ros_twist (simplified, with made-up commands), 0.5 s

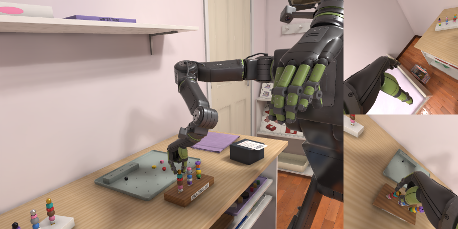R 471 -236 112, 1 0 -100, 35 -94 0, 0, tips 4 37 124, 26 55 125, 7 45 72, -10 41 64, -21 41 57. L 509 228 403, 0 0 -100, -100 0 0, 96, tips 15 12 123, 21 -106 124, 4 -106 125, -13 -107 122, -28 -104 102. Base. Camera 934 502 511, -51 -83 -22, -84 53 -7

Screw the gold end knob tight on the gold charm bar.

right_twist: {linear: {x: 0.000, y: 0.000, z: 0.000}, angular: {x: 0.00, y: 0.00, z: 0.00}}
right_gripper: {position: 0.000}
right_thumb: {thumb_x: 0.014, thumb_y: 0.003, thumb_z: -0.002}
right_index: {index_x: -0.006, index_y: -0.003, index_z: -0.002}
right_middle: {middle_x: 0.000, middle_y: 0.000, middle_z: 0.000}
right_ring: {ring_x: 0.000, ring_y: 0.000, ring_z: 0.000}
right_little: {little_x: 0.000, little_y: 0.000, little_z: 0.000}
left_twist: {linear: {x: 0.000, y: 0.000, z: 0.000}, angular: {x: 0.00, y: 0.00, z: 0.00}}
left_gripper: {position: 0.096}
left_thumb: {thumb_x: 0.000, thumb_y: 0.000, thumb_z: 0.000}
left_index: {index_x: 0.000, index_y: 0.000, index_z: 0.000}
left_middle: {middle_x: 0.000, middle_y: 0.000, middle_z: 0.000}
left_ring: {ring_x: 0.000, ring_y: 0.000, ring_z: 0.000}
left_little: {little_x: 0.000, little_y: 0.000, little_z: 0.000}
cmd_vel: {linear: {x: 0.000, y: 0.000}, angular: {z: 0.000}}
